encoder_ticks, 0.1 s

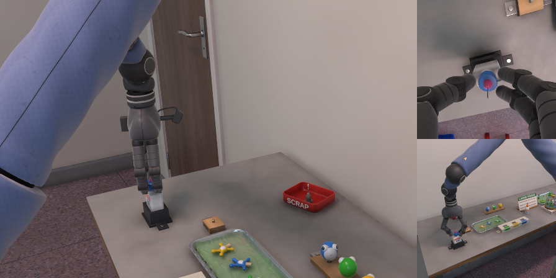R joints 136 12 -132 110 -47 32 -35, 701 2 97, 0 1 -100, -78 -63 -1, 31, tips 0 -27 177, 15 26 178, -15 26 178. Torso joints 461. Camera -149 -841 638, 73 58 -36, 59 -80 -9
3590,2186,548,3295,1510,2414,1645,31,0,-27,177,15,26,178,-15,26,178,461

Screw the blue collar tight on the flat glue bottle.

3613,2168,515,3297,1557,2429,1382,31,0,-28,177,15,26,178,-15,26,178,459
